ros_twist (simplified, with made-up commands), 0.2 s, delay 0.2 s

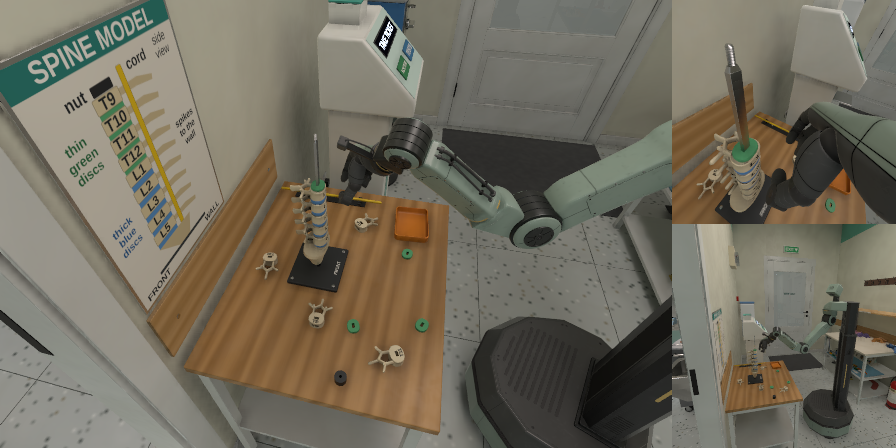R 709 340 269, 35 26 -90, 54 -84 -4, 30, tips 22 22 131, 22 90 132, 8 52 89, -13 49 80. Base. Camera 319 886 825, 43 -57 -71, -80 -59 -1

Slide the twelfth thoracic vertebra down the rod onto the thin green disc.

twist: {linear: {x: 0.010, y: -0.142, z: -0.190}, angular: {x: -0.24, y: 0.15, z: 0.60}}
gripper: {position: 0.031}
thumb: {thumb_x: 0.000, thumb_y: 0.000, thumb_z: 0.000}
index: {index_x: 0.000, index_y: 0.000, index_z: 0.000}
middle: {middle_x: 0.000, middle_y: 0.000, middle_z: 0.000}
ring: {ring_x: 0.000, ring_y: 0.000, ring_z: 0.000}
cmd_vel: {linear: {x: 0.000, y: 0.000}, angular: {z: 0.00}}
